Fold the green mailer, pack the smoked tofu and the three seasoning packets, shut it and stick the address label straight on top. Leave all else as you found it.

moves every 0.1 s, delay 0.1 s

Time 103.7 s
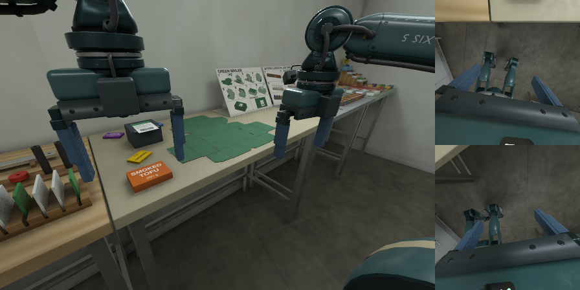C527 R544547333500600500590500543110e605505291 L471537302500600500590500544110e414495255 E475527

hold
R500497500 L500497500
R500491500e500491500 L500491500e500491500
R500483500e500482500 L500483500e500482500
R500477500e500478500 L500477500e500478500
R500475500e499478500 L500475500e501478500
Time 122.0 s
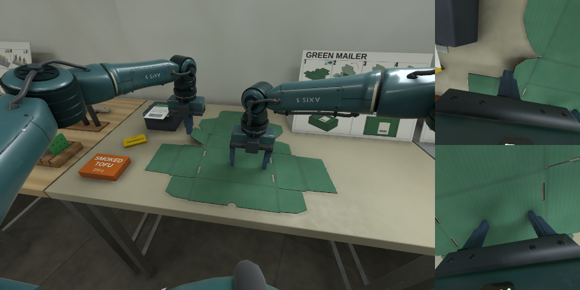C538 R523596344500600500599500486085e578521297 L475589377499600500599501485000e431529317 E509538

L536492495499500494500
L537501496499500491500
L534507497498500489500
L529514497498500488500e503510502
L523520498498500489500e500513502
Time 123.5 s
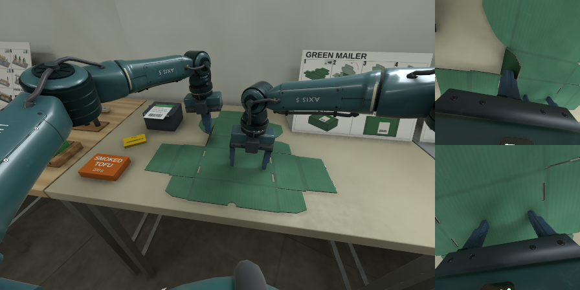C538 R523596344500600500599500486085e578521297 L490584375510600499598490486000e437528318 E509538

L460500493501500508500
L463505477
L471507463500500502500
L480508454e456491482
L485508450
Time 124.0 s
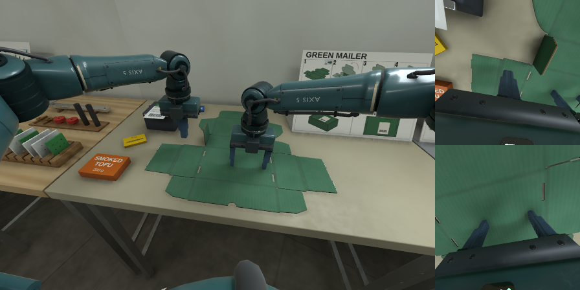C538 R523596344500600500599500486085e578521297 L472584366500600501599500486000e419524313 E509538

L485508449
L485508449
L486508451
L487511457
L490515466
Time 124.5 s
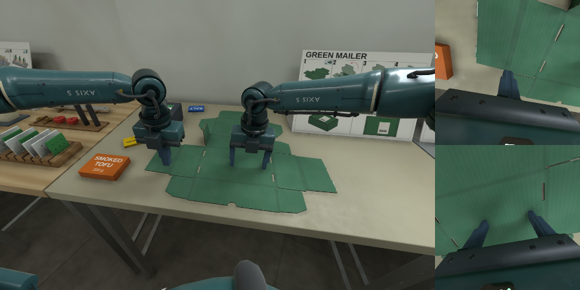C538 R523596344500600500599500486085e578521297 L464587337500600501599500485000e399523302 E509538

L495518481e492503494
L498519494e500502500
L500516500e501505502
L500512501
L500507502
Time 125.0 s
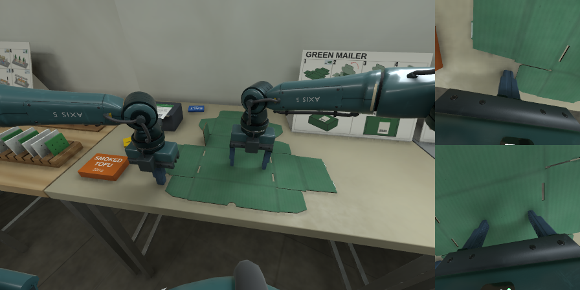C538 R523596344500600500599500486085e578521297 L461596327500600500599500485000e394525299 E509538

hold
hold
L505502500
L509500498
L509500498
L507498500
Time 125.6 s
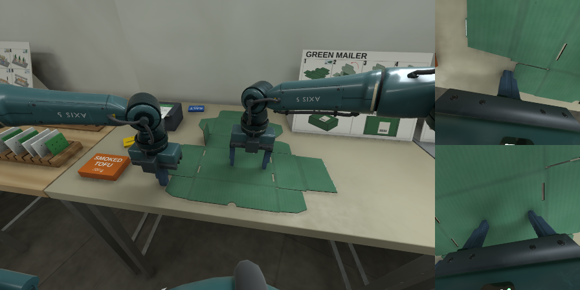C538 R523596344500600500599500486085e578521297 L463596326500600500599500485000e395526300 E509538

L506490500
L508482500
L511479499
L511482500
L499496502
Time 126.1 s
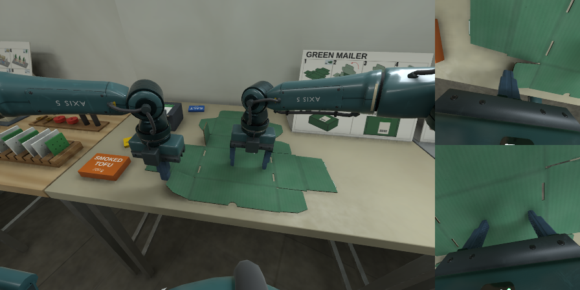C538 R523596344500600500599500486085e579521297 L466589326499600500599501486000e397523300 E509538

L485511504
L485521504
L495522502e498506500
L505513501
L510502500
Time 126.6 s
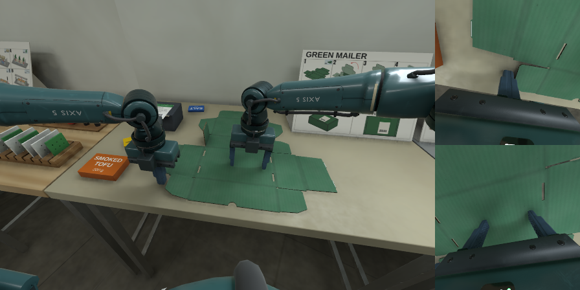C538 R523596344500600500599500486085e578521297 L462594326500600500599500485000e394525299 E509538

L510490500
L510480500
L515477499
L521479498
L529485497499500497500
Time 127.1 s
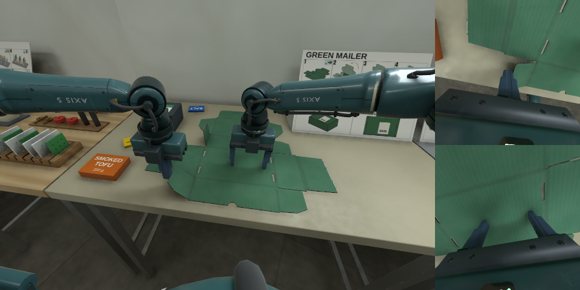C538 R523596344500600500599500486085e578521297 L468587325499600500599501486000e398522301 E509538

L536492496499500493500
L537501496499500491500e514498509
L534506496498500489500
L529514497498500488500
L523520498498500489500
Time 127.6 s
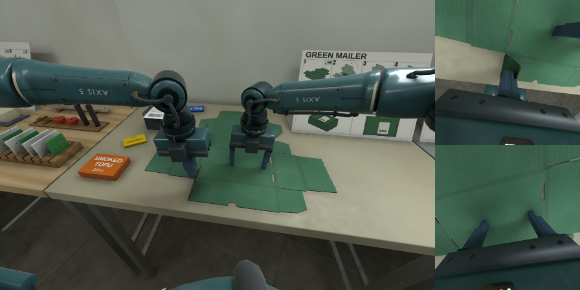C538 R523596344500600500599500486085e578521297 L486585323514599498598486486000e406520306 E509538

L516523499499500491500
L510523500499500494500
L504516501
R500511500 L500506502
R499501500 L496491502500500502500
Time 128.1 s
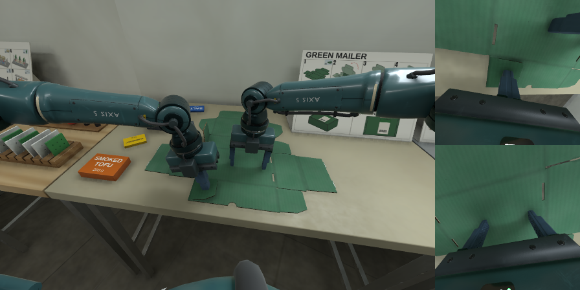C538 R523596344500600500599500486085e578521297 L492594322525597497596475486000e407528308 E509538

R501490500 L490478503501500506500
R509481503 L481473504502500510500
R519480507500500501460e510490494 L473477503502500512500e497479492
R528490512500500501460 L466485505501500512500
R533497515500500500460 L463491510501500512540
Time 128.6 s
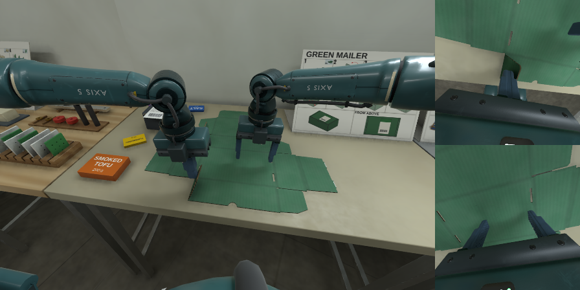C539 R528589346499600500599500486080e581518295 L483583323510599499598490486000e405520305 E509538

R534501516500500500460 L472497526501500508540
R534501516500500500460 L487502542500500504540
R535501515500500500460 L508507546500500502540
R535501515500500500460 L527508541500500501540e538502521
R535500515500500500461 L538507525501501500540e543500520
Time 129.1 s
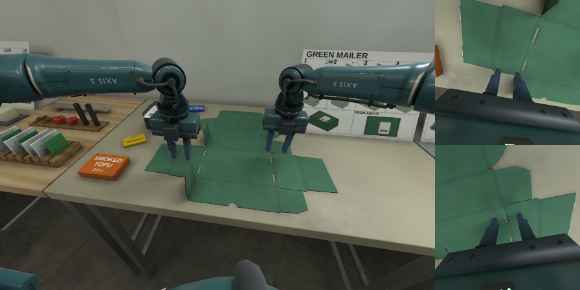C539 R546589353499600500599501486039e589520293 L475583339500600499599500486028e408520306 E509538

R534500515 L542506511501501500540e539500515
R533502515 L543505503501500500540
R532506514 L542506500501500500540
R521514509 L538510500500500499540
R508519504 L532514500500500499532
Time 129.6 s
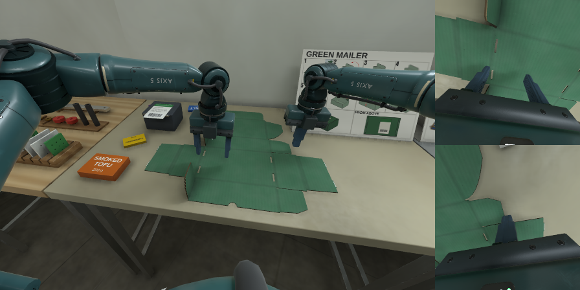C539 R565591362499600499599501486000e592525293 L498587346499600500599501485078e429521315 E509538

R502518502 L519517500
R500513501 L507518500
R499507500 L500517500
L500513500
L500507501
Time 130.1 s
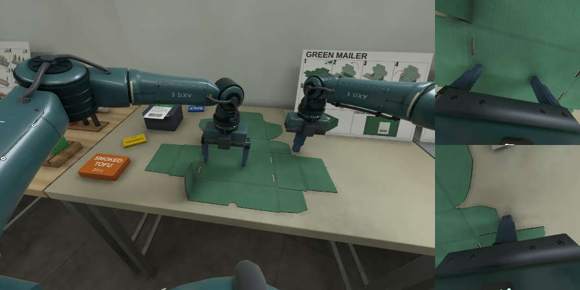C539 R567597363500600500599500486000e592528294 L505596346500600500599500485105e438526318 E509538

hold
hold
R496503501 L500509501
R493501502 L500513501
R491501503 L500514501
R493500503
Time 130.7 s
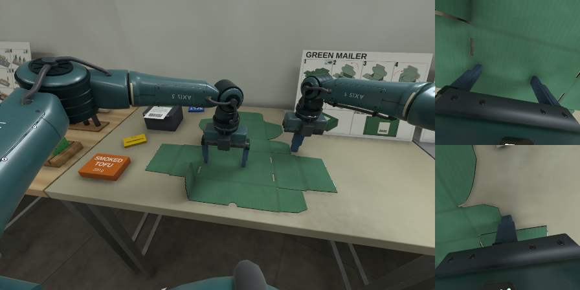C538 R565597364500600500599500486000e591529295 L505596346501600500599499485105e437527318 E509538

R494492503
R492482503e495488500
R488478503
R488483503
R501497501
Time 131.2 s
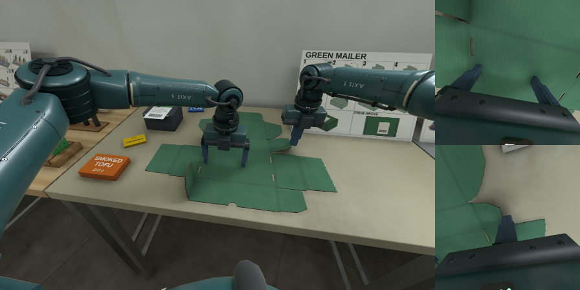C538 R563591364501600500599499485000e589525295 L505596346501600500599499486105e437527318 E509538

R514512499
R514521499
R505522501
R496514503
R491503503
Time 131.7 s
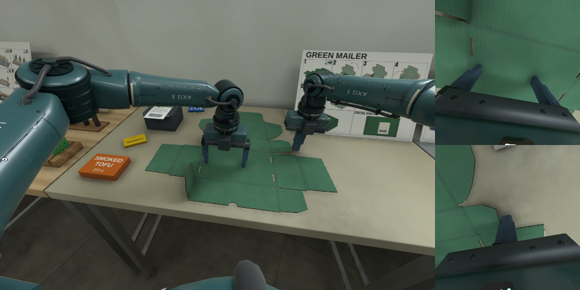C538 R566596363500600500599500486000e591528294 L505596346501600500599499485105e437527318 E509538

R490489503
R490480503
R484477503
R479479504
R471485505500499503500
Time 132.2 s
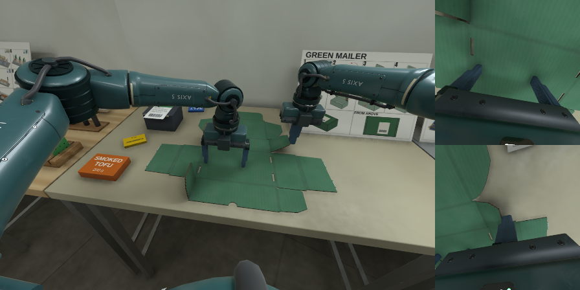C538 R561589364500600500599500486000e588525295 L505596346500600500599500486105e437527318 E509538

R464492506501499507500
R463501507501500509500
R466507507501500511500e491507505
R471515506501500512500e496509503
R478520505502500511500e502512502
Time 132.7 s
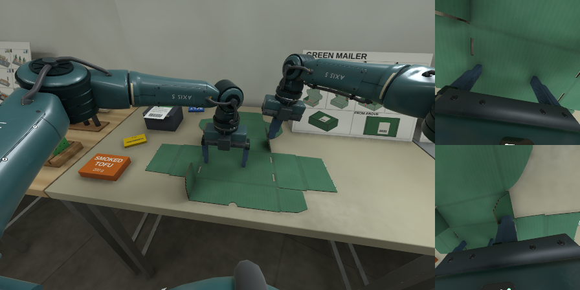C538 R542586367485599502598515487000e581525298 L505596346501600500599499485105e437527318 E509538

R485524504501500509500
R490524503500500506500
R496517503
R500506502
R504492501500500497500
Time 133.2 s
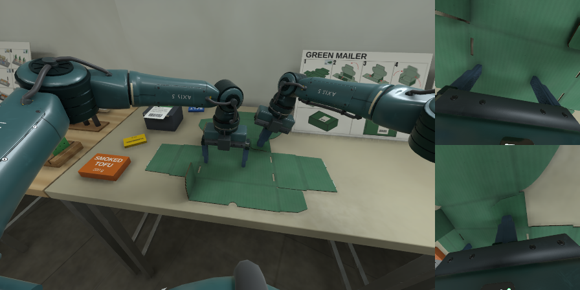C538 R536595368474597503596526487000e582532299 L505596346501600500599500485105e437527318 E509538

R510479500499500494500
R519475499499500491500
R528479498498500488500
R535486497497500487500
R539493494498500489500
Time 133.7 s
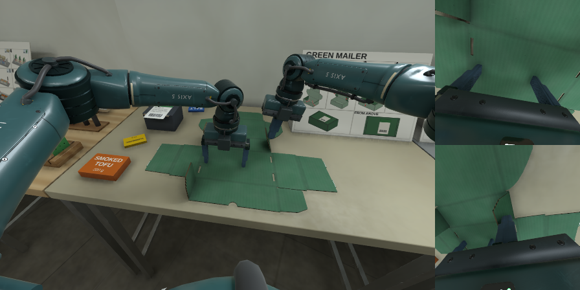C538 R546584366490599502599510486000e582525298 L505596346501600500599499485105e437527318 E509538

R536500481499500493500
R529505467499500496500
R517507456499500498500e540485473
R506508450
R500508448
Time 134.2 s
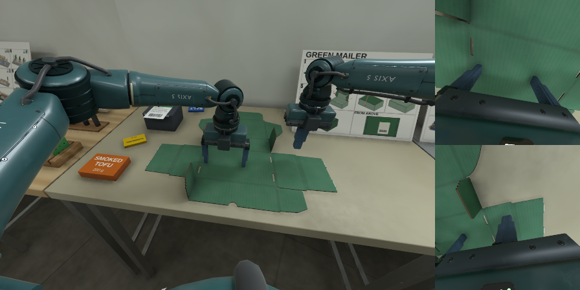C538 R560584352500600500599500486000e597518288 L505596346501600500599499485105e437527318 E509538

R499508448
R499508447e524493473
R499508448499500500500
R499511455
R500515465
